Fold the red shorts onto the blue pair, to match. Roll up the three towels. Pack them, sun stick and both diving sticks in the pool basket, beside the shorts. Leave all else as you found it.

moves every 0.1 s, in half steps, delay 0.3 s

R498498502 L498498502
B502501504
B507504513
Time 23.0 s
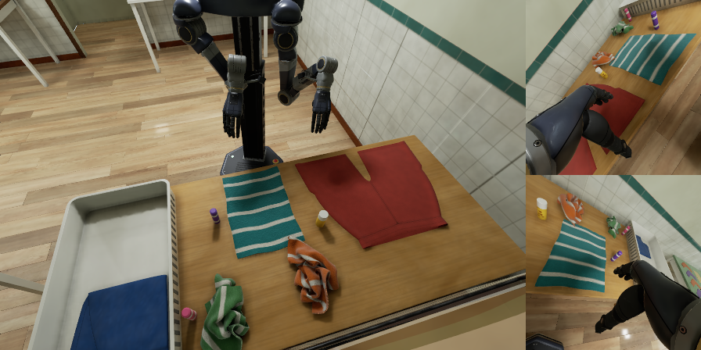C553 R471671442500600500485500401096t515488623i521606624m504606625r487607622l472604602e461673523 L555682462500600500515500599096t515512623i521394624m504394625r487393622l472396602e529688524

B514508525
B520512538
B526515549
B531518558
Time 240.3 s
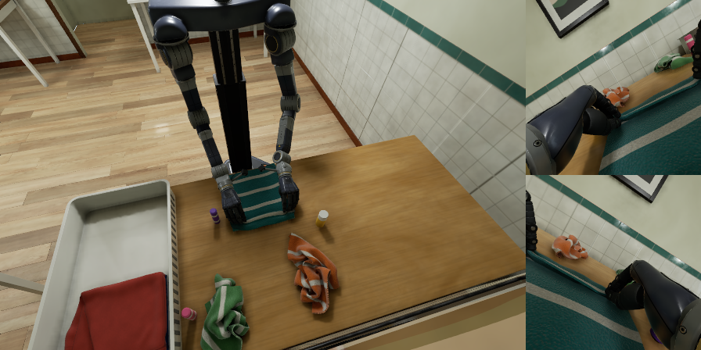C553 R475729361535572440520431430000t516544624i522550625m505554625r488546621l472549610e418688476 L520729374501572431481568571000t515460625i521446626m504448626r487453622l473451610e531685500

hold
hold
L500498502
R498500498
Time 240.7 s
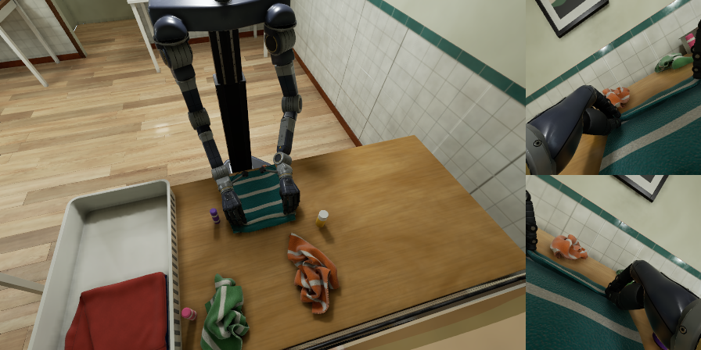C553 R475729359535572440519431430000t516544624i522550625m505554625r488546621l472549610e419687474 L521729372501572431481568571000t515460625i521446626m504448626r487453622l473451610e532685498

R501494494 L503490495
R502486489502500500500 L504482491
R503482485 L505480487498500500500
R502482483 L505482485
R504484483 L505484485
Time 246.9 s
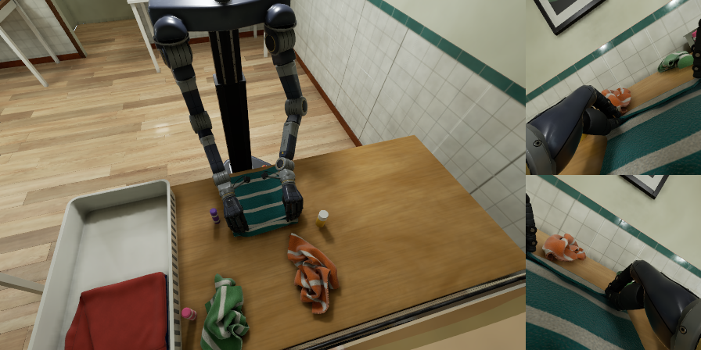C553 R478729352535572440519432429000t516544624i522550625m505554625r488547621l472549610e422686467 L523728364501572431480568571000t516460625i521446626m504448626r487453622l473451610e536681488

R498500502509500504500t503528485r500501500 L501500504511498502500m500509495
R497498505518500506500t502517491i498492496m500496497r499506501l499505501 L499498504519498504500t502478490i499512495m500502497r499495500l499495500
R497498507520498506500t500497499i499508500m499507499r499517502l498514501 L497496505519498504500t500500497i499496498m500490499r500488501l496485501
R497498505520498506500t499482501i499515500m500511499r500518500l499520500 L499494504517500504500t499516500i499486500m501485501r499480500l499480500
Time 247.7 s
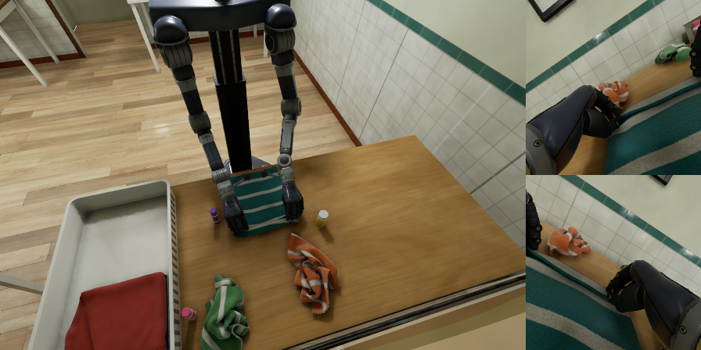C553 R477729353531582452523445420012t515535624i522560625m504563624r487563622l471566610e421686466 L523728365499582443477555580014t515466624i521437626m504437625r487437622l471435610e530684491

R501494504524500507500t500497500l500501500 L499494504526500507500i500501500
R499492504533500509500 L499494504533500509500t500499500i500501500r500502500l501502500
R499490504535500509500t500499500 L497494507535500511500t500491499i500502499m500502499r500505500l501505500
R499490504533500509500t500501500 L497492507535500509500t501485498i500504499m500503499
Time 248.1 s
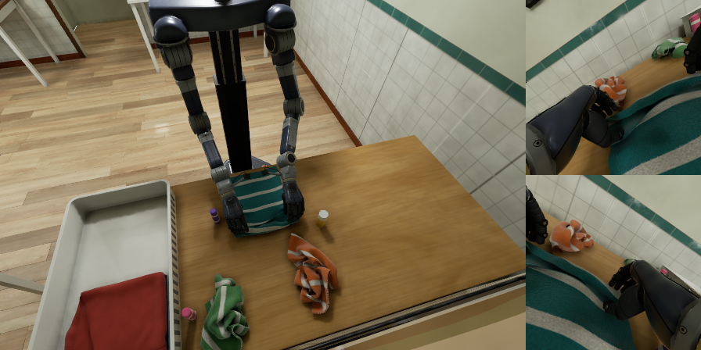C553 R477728354528589464524457413031t515524624i521570625m504570625r488570622l473572609e422685464 L523727366495589454475543587037t515481624i521429626m504430625r488430622l472428609e538680487

R497490507528500508500 L497492507530500508500t501484498i500505499m500503499l500502500
R497492507522500506500 L495492507522502507500t501491499l500501500
R497494507511500504500 L495492507511500504500t499508502i500497501m500497501r500495500l500495500
R497494507 L497492505
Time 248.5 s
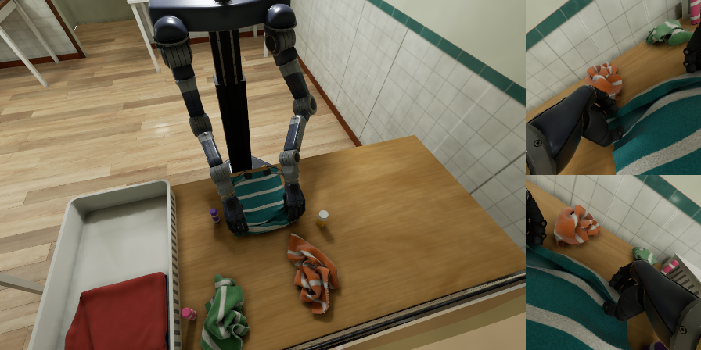C553 R477727355521597487527482405032t515523624i521570625m504570625r487571622l472572609e425683457 L522726367489597478473518595024t516471623i521433625m504432625r488434622l473432609e547672477

Li500496501
R500498502500500500500 L498496502
hold
L500500502
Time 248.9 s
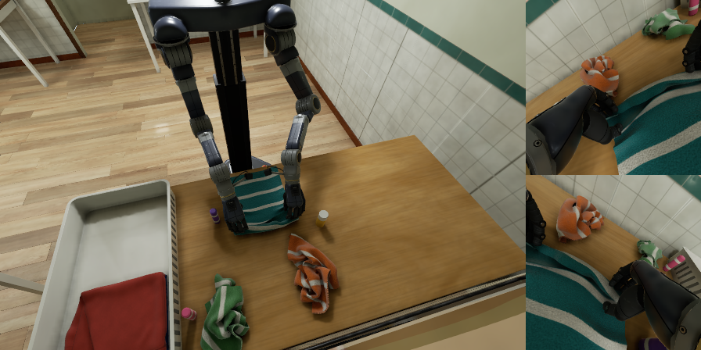C553 R476726357519598494527489404032t515523624i521570625m504570625r487571622l472572609e426682456 L522725369487598486473510596029t515475624i521431625m504430625r488430622l473428609e548671476

R498498502
hold
hold
L499498504
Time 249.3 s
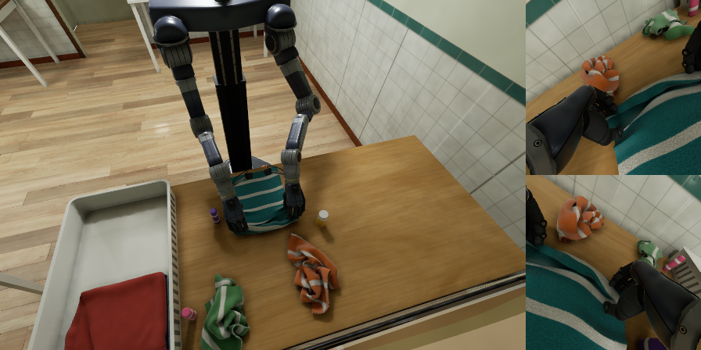C553 R476726356519598494527489404032t515523624i521570625m504570625r487571622l472572609e426682455 L522725369487598486473510596031t515476624i521430625m504430625r488429622l473428609e548671476

hold
hold
L498498500502500502500
R500498500502500500500 L500500498511502504500e509478476
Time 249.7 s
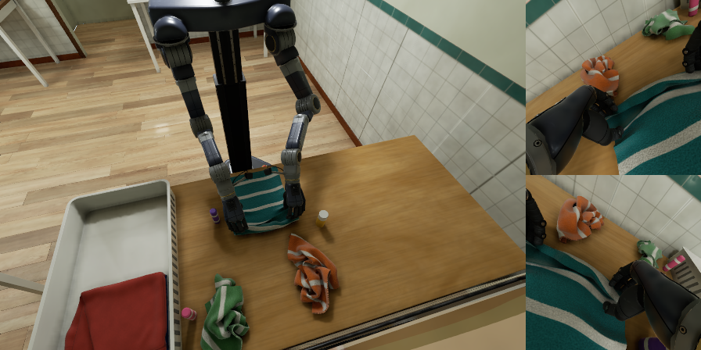C553 R476726357519598494527489404032t515523624i521570625m504570625r487571622l472572609e426682456 L522725369487598485473511596031t515476624i521430625m504430625r488429622l473428609e548671476

R502496500504500499500 L500500498518502506500
R502494498504500501500 L500500498522500507500
R501494496 L500500498524500507500
R501494496504500501500 L498500498522502506500
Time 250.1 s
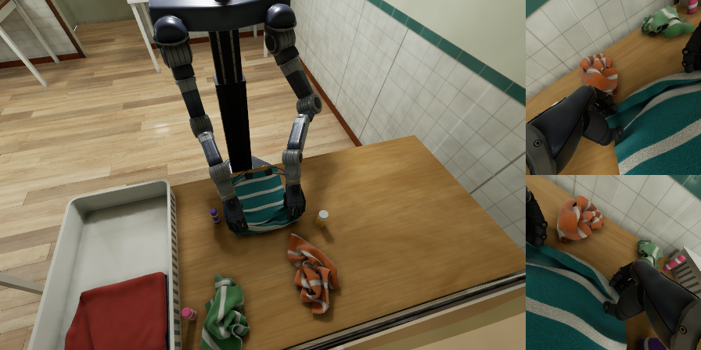C553 R477726356519598496527491404032t515523624i521570625m504570625r487571622l472572609e426681455 L522725369484598493473503596031t515476624i521430625m504430625r488429622l473428609e549668472

R501492496506502501500 L498500502520502506500
R502490491506502501500 L498500509520500506500
R502492489509500502500 L497498513517500504500
R501492487509498502500 L494500518513500503500
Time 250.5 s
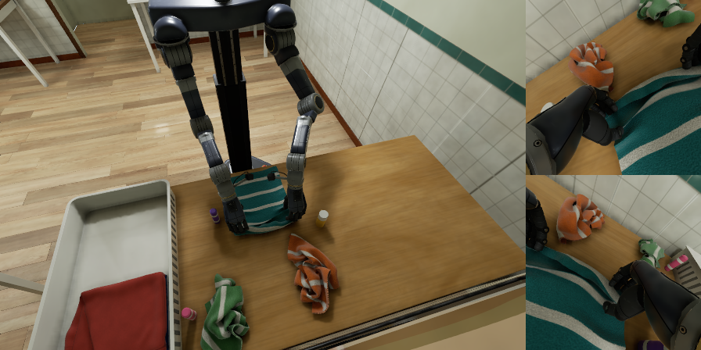C553 R477724355518598499526495404032t515523624i521570625m504570625r487571622l472572609e427680452 L521726369479597510475485595031t515476624i521430625m504430625r488429622l473428609e548662465

R502494489509500502500 L496498517509500502500
R502496491507500503500 L496498517506500501500
R502496491506500501500 L496498517504500501500
R501496494506500501500 L496500517504500501500
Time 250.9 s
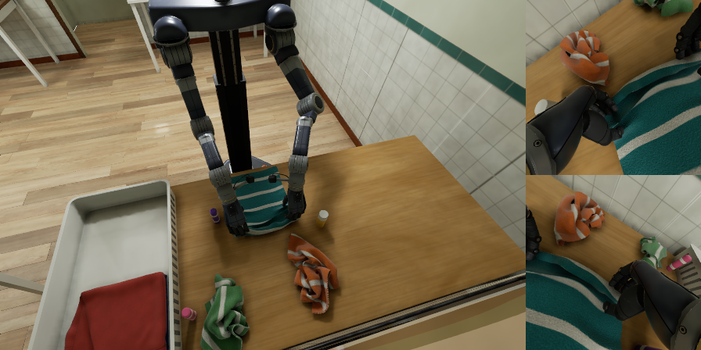C553 R478723353517598506526502404032t515523624i521570625m504570625r487571622l472572609e430677446 L521726372476595520475474593031t515476624i521430625m504430625r488429622l473428609e547661463

R501496494507500503500 L496500517
hold
hold
L498498502
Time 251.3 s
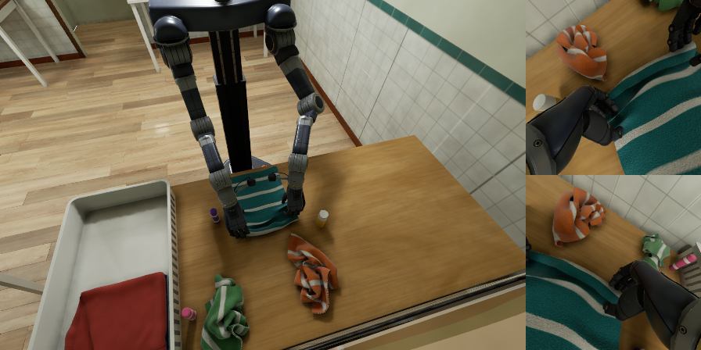C553 R478723351515598511527507404032t515523624i521570625m504570625r487571622l472572609e431673442 L520726376475594523475471592031t515476624i521430625m504430625r488429622l473428609e548662464

hold
hold
hold
R498498502
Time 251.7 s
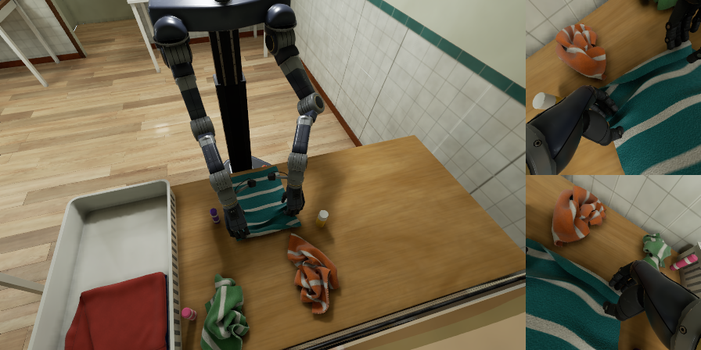C553 R478723351515598512527507404032t515523624i521570625m504570625r487571622l472572609e431673442 L520726376475594523475471592031t515476624i521430625m504430625r488429622l473428609e548662464

hold
hold
hold
hold
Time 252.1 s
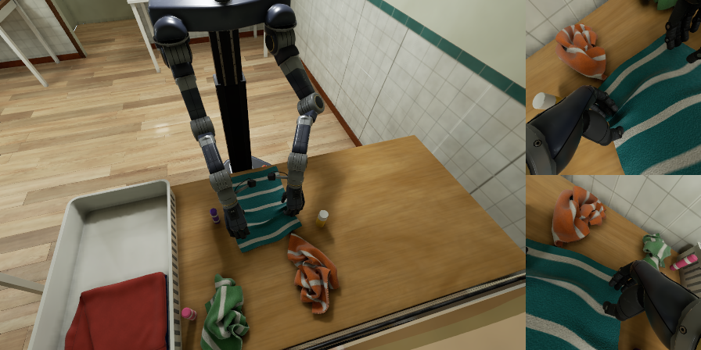C553 R478723351515598512527507404032t515523624i521570625m504570625r487571622l472572609e431673442 L520726376476594523475471592031t515476624i521430625m504430625r488429622l473428609e548662464

hold
R506498489498500498500t500505500i500495500m500495500r500494500l500495500 L510492490494500499500t500494500i500505500m500505500r500506500l500505500
R512498473 L522486477487500497500
R514500468496500499500i500495500m500495500l500495500 L524486470485498495500t500498500i500502500m500502500r500506500l500505500e507488492
R512502469t500502500m500499500 L522490469485498495500t501494498i500504499m500502499r500506500l500506500
R509502474496500499500t501508498i500495499m500498499 L518494468485500495500t500499500i500502500m500502500r500500499l500501500
R507502476494502499500t500501500i500498500m500499500 L511498467485500495500t500496499i500503499
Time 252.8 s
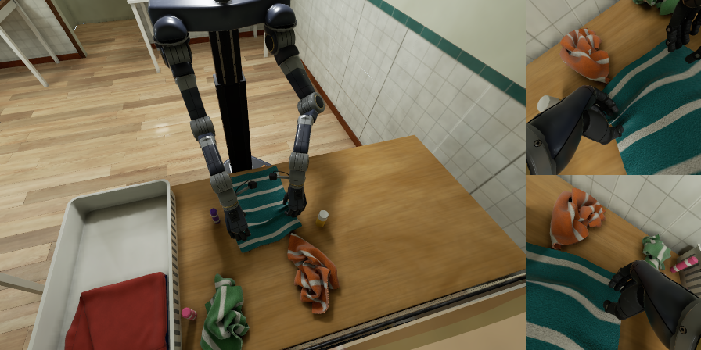C553 R480723346516598510527506404023t515527624i521566626m504566625r487566622l472568609e433669437 L523724372477596517475477594022t515472624i521434626m504434625r488435622l473432609e549661464

R507508476494502499500t500504499i500497499m500498500 L509504465483500496500t501493498i500504499m500502499
R506510478496500499500t499497501i500502500m500500501 L508512463483500496500t500501500i500499500m500501500r500499500
R504514483496500499500t500498501 L508516472485498495500t500504501
R502516489496500499500m500501500 L504516481487500497500m500499501
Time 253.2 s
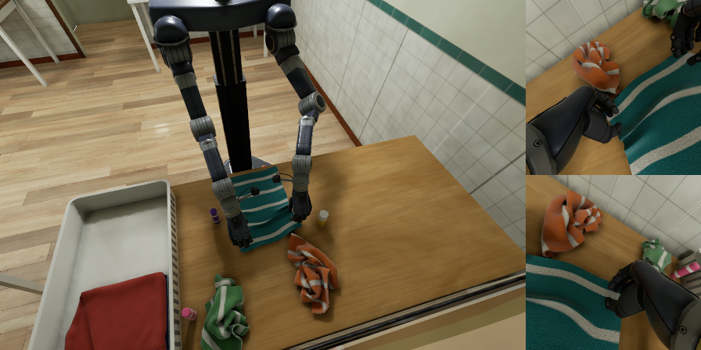C553 R482724340516598507526503403016t515532624i521562625m504564625r488565622l472566609e435664432 L527724364480598506474489596017t515468624i521437625m504436625r488436621l473434609e548660462

R499516496 L502518491
R500514500 L500516498
R498508502 L498510502
hold
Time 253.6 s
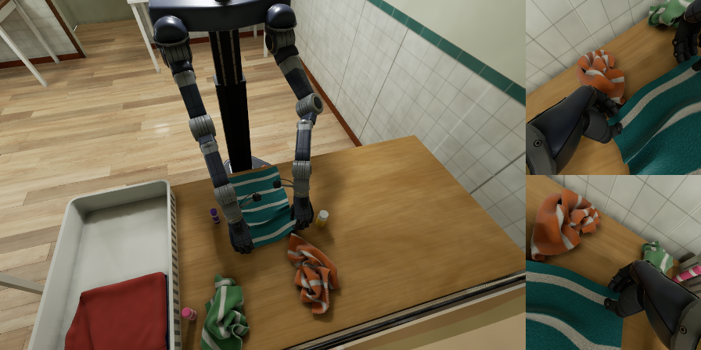C553 R483728336517598505526500404019t515530625i521564625m504564625r488565622l472566609e436659428 L528728357483598496474499597019t515470624i521436625m504436625r488435621l473434609e545660460

hold
hold
hold
hold
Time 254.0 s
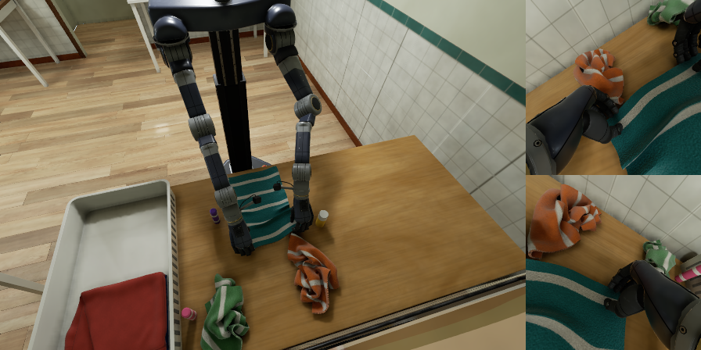C553 R483730335517598504526500403020t515529625i521564625m504564625r488565622l472566609e436658427 L528730357483598496474500596020t515470624i521436625m504436626r488435621l473434609e544660460

R497496507
hold
hold
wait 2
R499500504 L498500502
